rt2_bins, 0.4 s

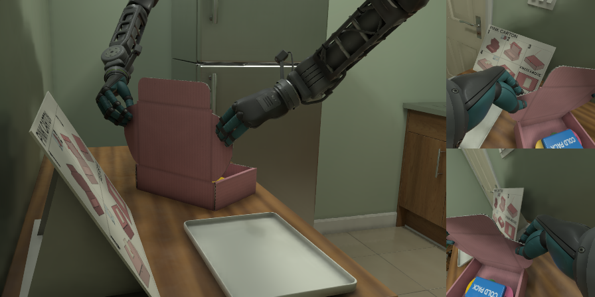R 252 -92 185, -40 63 -67, 84 54 0, 0, tips 15 42 124, 19 54 125, 5 54 124, -13 53 122. L 105 153 182, 40 -62 -67, -84 -54 0, 0, tips 16 -38 124, 21 -51 125, 4 -51 126, -12 -50 123. Base. Camera 456 1029 365, -36 -90 -23, -93 37 2

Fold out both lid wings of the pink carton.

0 126 127 128 127 128 106 255 128 128 128 128 127 128 128 128 128 128 127 128 126 126 128 128 129 150 255 129 120 123 128 133 125 128 131 126 128 132 126 128 128 128
